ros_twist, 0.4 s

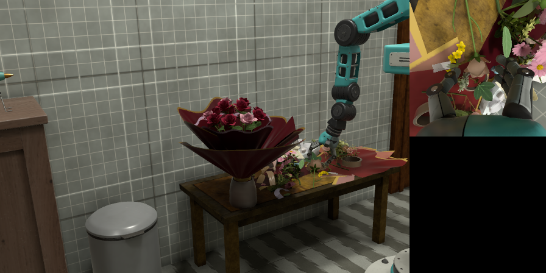R 473 111 65, 34 23 -91, 67 63 40, 60, tips 0 -38 122, 19 37 123, 0 37 123, -19 37 123. Camera -714 1235 604, 86 -43 -25, -46 -89 -6

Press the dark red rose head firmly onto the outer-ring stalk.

twist: {linear: {x: -0.076, y: 0.011, z: 0.101}, angular: {x: -0.13, y: 0.25, z: -0.15}}
gripper: {position: 0.060}
thumb: {thumb_x: 0.000, thumb_y: 0.000, thumb_z: 0.000}
index: {index_x: 0.000, index_y: 0.000, index_z: 0.000}
middle: {middle_x: 0.000, middle_y: 0.000, middle_z: 0.000}
ring: {ring_x: 0.000, ring_y: 0.000, ring_z: 0.000}
